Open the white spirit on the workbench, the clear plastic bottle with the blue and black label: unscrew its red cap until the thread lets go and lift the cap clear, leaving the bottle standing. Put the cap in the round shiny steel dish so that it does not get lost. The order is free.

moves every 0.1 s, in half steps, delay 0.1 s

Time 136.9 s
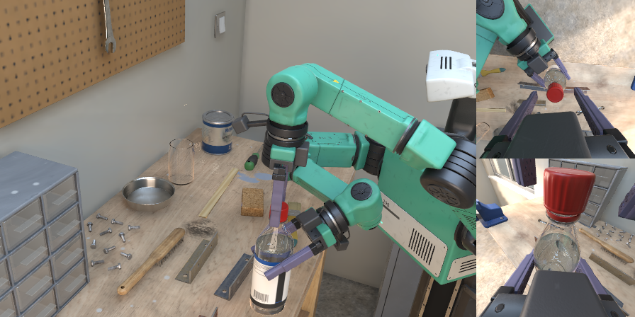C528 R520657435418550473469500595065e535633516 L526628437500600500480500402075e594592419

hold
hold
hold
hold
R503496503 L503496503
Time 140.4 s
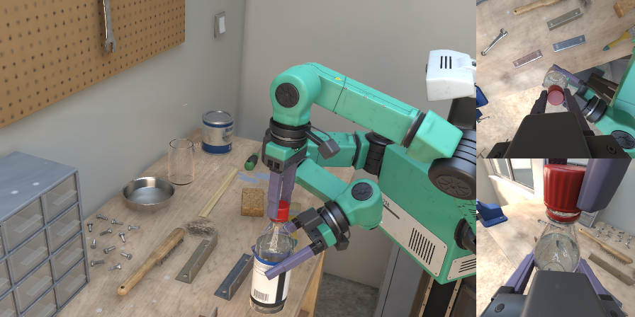C528 R520657435417549473468499595064e535633516 L527628437499600501551500586033e597589421

L508498499499398496500e493504503
R501498502 L508500499499398496500e494506500
L509500501499398496500
L509500501501400497500
L509498501501400497500e495504504
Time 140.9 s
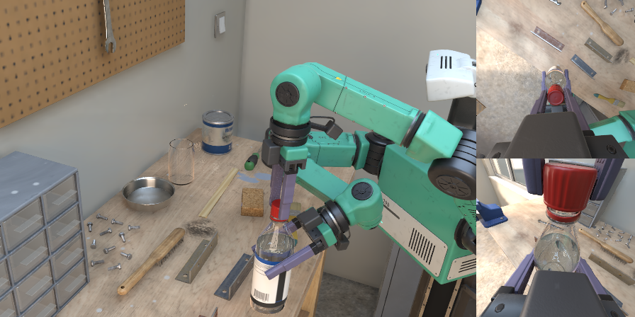C528 R520657435417549473468500595064e535633516 L527627437499600500458499591033e597589421

L507498502501398497500e492508501
L507500502501398497500
L507500502501400497500e493504503
L508498503501400497500
L508498503501398497500e494504502
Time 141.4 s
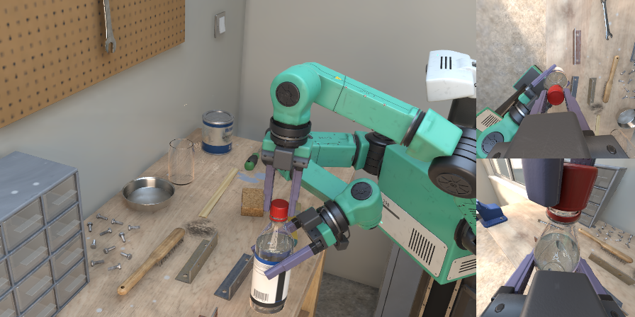C528 R520657435417550473469500595064e535633516 L527627437499600500402499519033e597588421

L505498502500398500500
L505500502500400500500
L505498502500406500500
L503494503500440500500
R503496501500500500500 L503490501
